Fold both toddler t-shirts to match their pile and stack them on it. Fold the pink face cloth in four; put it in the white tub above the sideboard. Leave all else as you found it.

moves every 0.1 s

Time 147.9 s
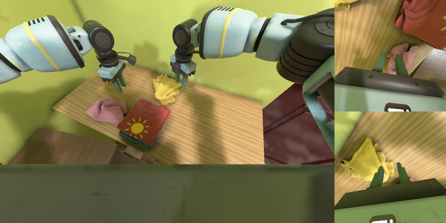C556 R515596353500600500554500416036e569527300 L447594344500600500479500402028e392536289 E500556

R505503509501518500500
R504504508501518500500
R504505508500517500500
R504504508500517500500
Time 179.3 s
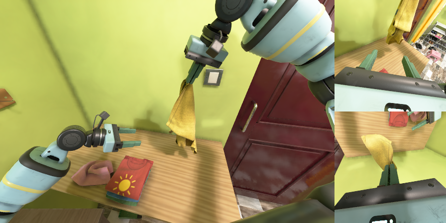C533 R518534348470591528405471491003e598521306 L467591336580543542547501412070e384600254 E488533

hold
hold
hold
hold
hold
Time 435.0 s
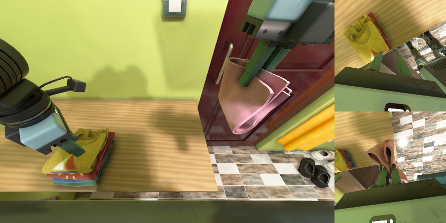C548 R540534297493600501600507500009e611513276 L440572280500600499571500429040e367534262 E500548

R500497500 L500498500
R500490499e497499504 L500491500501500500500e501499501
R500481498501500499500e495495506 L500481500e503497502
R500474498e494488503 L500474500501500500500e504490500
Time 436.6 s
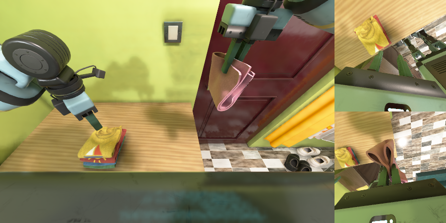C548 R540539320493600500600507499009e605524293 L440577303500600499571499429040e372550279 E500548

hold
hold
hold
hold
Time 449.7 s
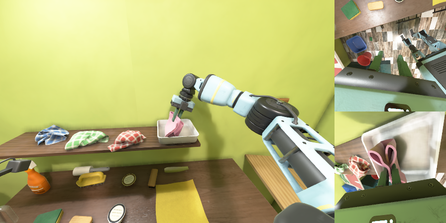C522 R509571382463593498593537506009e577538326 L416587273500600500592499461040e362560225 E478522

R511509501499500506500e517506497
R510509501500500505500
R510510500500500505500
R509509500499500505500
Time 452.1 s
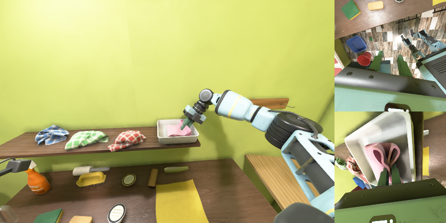C522 R520584383446584497584554505009e594549322 L416587273500600500592499461040e362560225 E478522

R500500500500500500513
hold
hold
hold
hold
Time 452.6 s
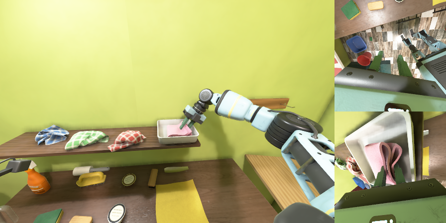C522 R520584383446584497584554505022e594549322 L416587273500600500592499461040e362560225 E478522

hold
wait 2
R503496500
R507492501
R509489501
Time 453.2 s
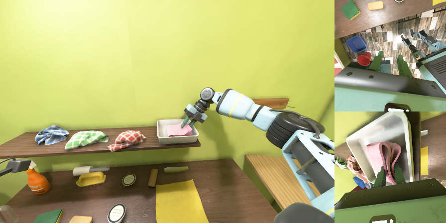C522 R522581383446584497584554505022e594548322 L416587273500600500592499461040e362560225 E478522

R510489501
R510488501
R510487501500500499500
R510486500
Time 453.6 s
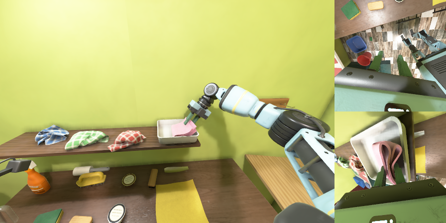C522 R526576384446584497584554505022e595547321 L416587273500600500592499461040e362560225 E478522

R509485500500500498500
R508485500500500497500
R506485499500500495500
R505486498501500494500e497486499
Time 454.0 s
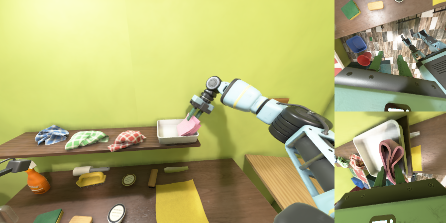C522 R529569383451587497587549505022e595543321 L416587273500600500592500461040e362560225 E478522

R505486498501500494500
R504486497500500494500
R503486497500500494500
R501486497500500494500
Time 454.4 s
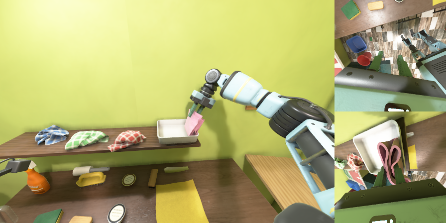C522 R531563382459591497591541506022e593538320 L416587272500600500592500461040e362560225 E478522

R499486497500500495500
R499487495500500495500
R499488493500500495500
R498488493501500495500
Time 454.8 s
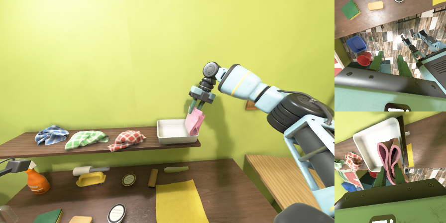C522 R531558379466594498594534506022e590534320 L416587272500600500592500461040e362560225 E478522

R498489493501500495500
R497490492500500496500
R497490491500500496500
R497491491500500496500
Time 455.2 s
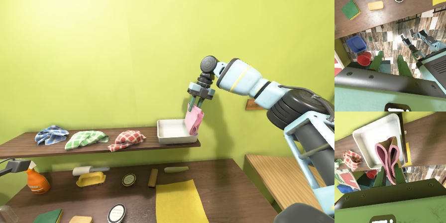C522 R530553376472596498596528506022e589531320 L417587272500600500592499461040e362560225 E478522

R496491492500500497500
R496493493500500497500
R497494494500500497500
R498497496
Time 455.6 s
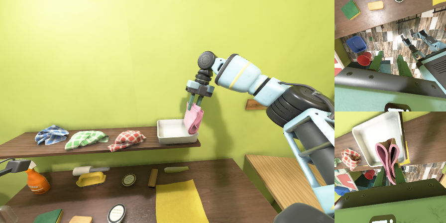C522 R528551373476597499597524506022e587529320 L417587272500600500592499461040e362560225 E478522

hold
hold
hold
hold
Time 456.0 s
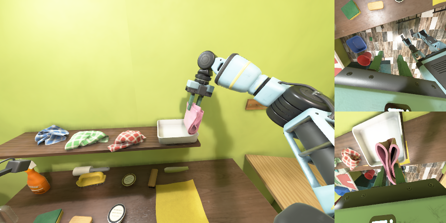C522 R528551373476597498597524506022e587528320 L416587272500600500592499461040e362560225 E478522

hold
hold
hold
hold
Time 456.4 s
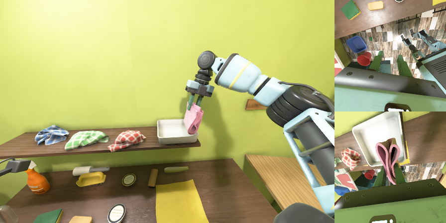C522 R528551373476597498597524506022e587528320 L416587272500600500592500461040e362560225 E478522

hold
hold
hold
hold
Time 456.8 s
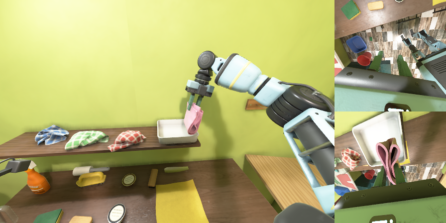C522 R528551373476597498597524506022e587528320 L416587272500600500592499461040e362560225 E478522

hold
hold
R500499500500500500490
R500499500500500500490
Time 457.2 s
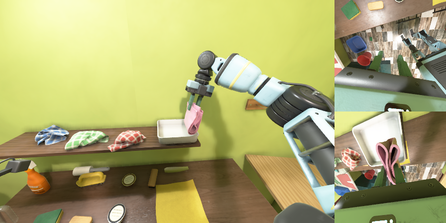C522 R528550373476597498597524506014e587528320 L416587272500600500592500461040e362560225 E478522

R500500500500500500490
R500500500500500500493
R500500500500500500493
R500500500500500500495
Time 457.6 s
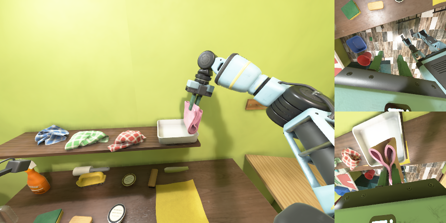C522 R528550373476597498597524506009e587528320 L416587272500600500592499461040e362560225 E478522

R500500500500500500495
hold
hold
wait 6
R496499502
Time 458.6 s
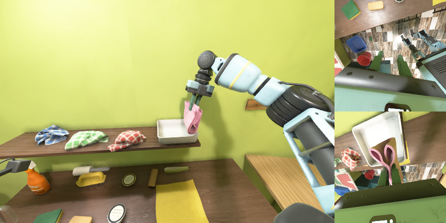C522 R528550373476597498597524506009e587528320 L416587272500600500592499461040e362560225 E478522

R493499504500500499500
R490499505
R490500505500500499500
R489500505
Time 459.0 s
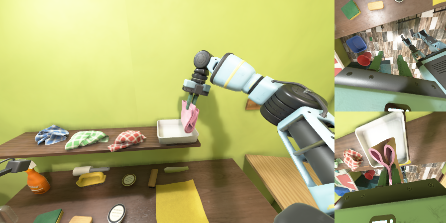C522 R524550375477597498597523506009e582528321 L417587272500600500592499461040e362560225 E478522

R489499505501500498500e486494502
R488499505e484492502
R487499505
R487499506500500499500
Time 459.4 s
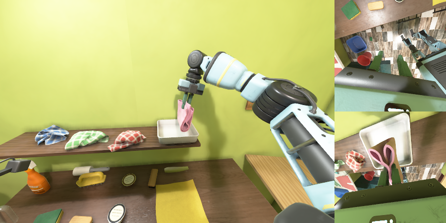C522 R519550377478598499597522506009e576525322 L416587273500600500592500461040e362560225 E478522

R486501506500500498500
R485500505500500497500
R484500505
R483502505501500498500
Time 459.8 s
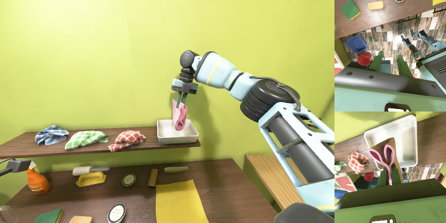C522 R513550379481598498598519506009e567525323 L416587272500600500592500461040e362560225 E478522

R482505505501500498500
R481507505
R481508504500500498500
R485509503
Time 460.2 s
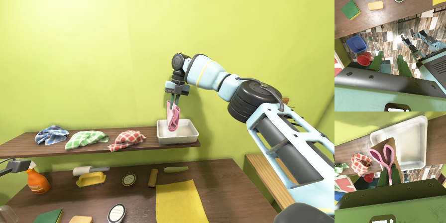C522 R504553381483599499598517506009e557525324 L416587272500600500592500461040e362560225 E478522

R489511502
R494512501501500501500
R496514500500500503500
R497517500500500504500
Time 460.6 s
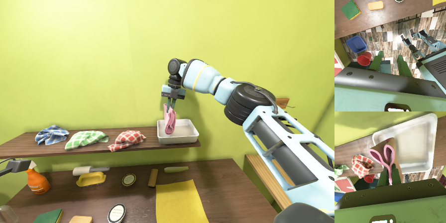C522 R501558382481598499598519506009e557528325 L416587273500600500592500461040e362560225 E478522

R497519500499500504500
R498517499500500504500
R499514499500500505500e515507502
R502512500499500506500e516506501
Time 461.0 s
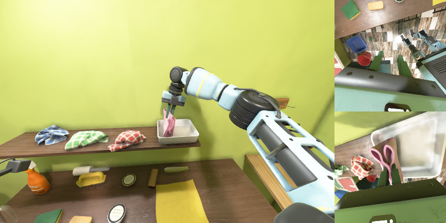C522 R500565382475597499597525506009e563533326 L416587272500600500592499461040e362560225 E478522

R506510500499500506500
R510509500499500506500
R511506500500500507500
R513507501500500507500
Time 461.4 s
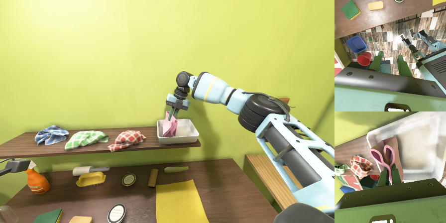C522 R504569382467594498594533505009e572536326 L417587272500600500592500461040e362560225 E478522

R513507501499500506500
R512508501499500506500
R510509500500499506500
R510509500500499505500
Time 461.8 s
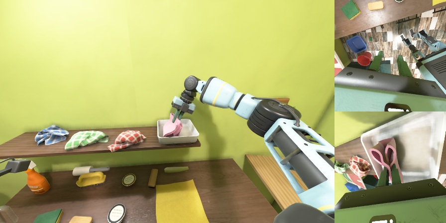C522 R509573382459591498591541506009e580540325 L417587272500600500592499461040e362560225 E478522

R509509500499500505500
R508509500499500505500
R508509501500500505500
R508509501500500504500
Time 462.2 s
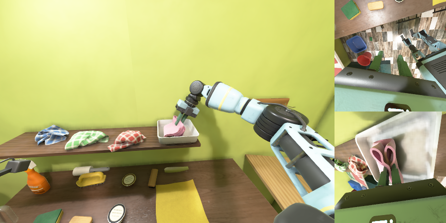C522 R513577382454589497589546506009e585544324 L417587272500600500592499461040e362560225 E478522

R507508500500500504500
R506509500500500504500
R505508500499500504500
R504507500499500504500
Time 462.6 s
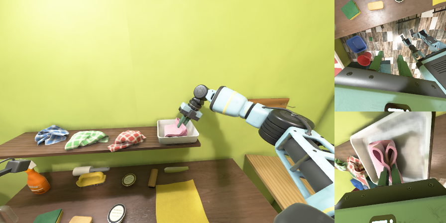C522 R515580382450586497586550505009e589547323 L417587272500600500592499461040e362560225 E478522

R504508500500500504500
R503508500500500504500
R503506501
R502504500500500502500
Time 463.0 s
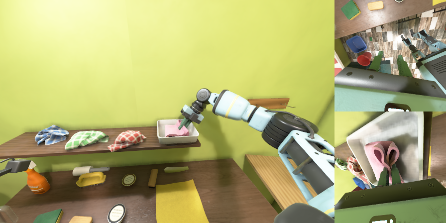C522 R517583383446584497584554505009e592549323 L417587272500600500592500461040e362560225 E478522

hold
hold
hold
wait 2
R499499500500500500521
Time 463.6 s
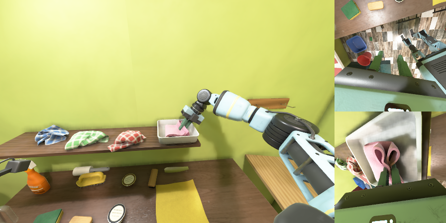C522 R517584383446584497584554505009e592550322 L417587272500600500592499461040e362560225 E478522

R498498500500500499500
R498497500
R498498500500500499500
R499499500
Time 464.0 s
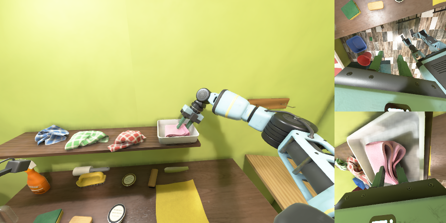C522 R517583383447585497585553505030e591549323 L417587272500600500592499461040e362560225 E478522

hold
hold
hold
R501499500500500498520
R502498501500500495500
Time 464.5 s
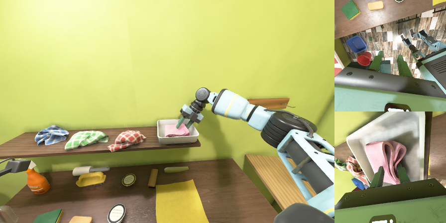C522 R517582383449586497586551505042e591549323 L417587272500600500592500461040e362560225 E478522

R503498501501500493500
R504499500501500493500
R504499500500500492500e493490501
R504500500500500492500
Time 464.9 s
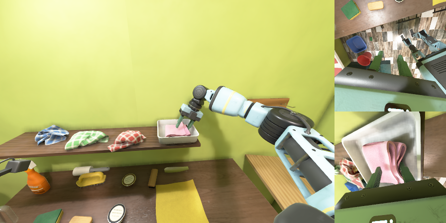C522 R518582383459591497591541505050e588545324 L417587272500600500592500461040e362560225 E478522

R505499500501500492500
R506501500500500491500
R505500501500500492500
R505500501501500493500
